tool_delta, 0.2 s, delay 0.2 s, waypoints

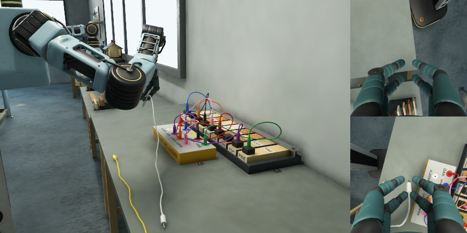R -119 213 1063, -20 95 24, 81 2 59, 14, tips 19 -15 131, 19 15 131, -19 10 130, -19 -8 130. L -409 191 1513, 1 100 -9, -98 0 -19, 14, tips 19 15 131, 19 -15 131, -19 -15 131, -19 15 131. Base. Camera 419, 0 27 96, 100 2 0

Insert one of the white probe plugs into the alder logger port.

R522596527499443494499t500500501i500500500m497491496r499508496 L499501500500500500499t500500500i500499500m500499500r500501500 B500500500
